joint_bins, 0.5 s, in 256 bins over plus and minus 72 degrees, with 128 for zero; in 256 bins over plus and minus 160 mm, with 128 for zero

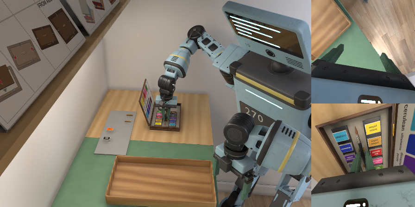R joints 71 110 -87 127 -102 57 -29, 217 -515 24, -2 -1 -100, 77 -64 0, 15. L joints 118 38 -84 103 -81 99 -114, 470 168 243, 0 0 -100, 0 100 0, 110. Torso joints 465. Base. Camera 1054 619 949, -48 -71 -51, -83 56 1

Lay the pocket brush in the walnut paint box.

130 134 136 132 136 136 125 34 128 128 128 128 128 128 128 255 128 128 128 128
